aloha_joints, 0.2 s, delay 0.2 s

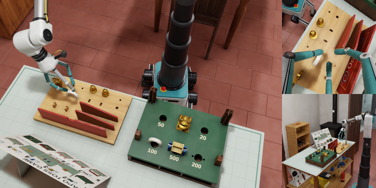R joints 33 77 -53 87 106 -63 11, 458 -503 145, 10 42 -90, 97 -24 -1, 34, tips 0 -24 199, 20 11 200, -20 11 199. Torso joints 535. Base. Camera 1144 -161 1241, -53 -2 -85, -7 100 2
[0.571, 1.350, -0.920, 1.523, 1.852, -1.107, 0.195, 0.19, 0.000, -0.024, 0.199, 0.020, 0.011, 0.200, -0.020, 0.011, 0.199, 0.535, 0.000, 0.000, 0.000]

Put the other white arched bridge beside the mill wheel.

[0.533, 1.298, -0.957, 1.304, 1.976, -1.092, -0.051, 0.19, 0.000, -0.024, 0.199, 0.020, 0.011, 0.199, -0.020, 0.012, 0.199, 0.536, 0.000, 0.000, 0.000]
